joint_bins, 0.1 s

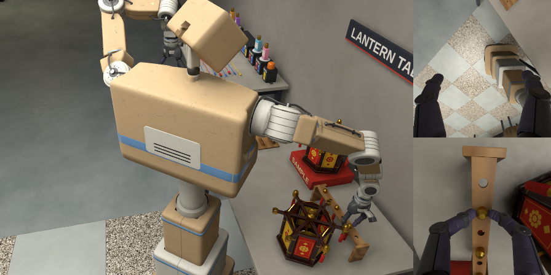R joints 59 57 -125 52 -29 17 -28, 280 -591 119, 0 0 -100, -64 77 0, 18, tips 0 -18 146, 0 17 147. L joints 132 38 -112 112 -84 32 -111, 352 280 544, 0 0 -100, 0 -100 0, 126, tips 0 75 146, 0 -74 147. Torso joints 733. Base. Camera -760 -415 1231, 71 34 -62, 44 -90 2

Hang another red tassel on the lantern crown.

128 128 128 128 128 128 128 5 128 125 127 128 130 127 128 128 128 128 128 128 128 255 128 128 128 128 128 128 128 128 128 128
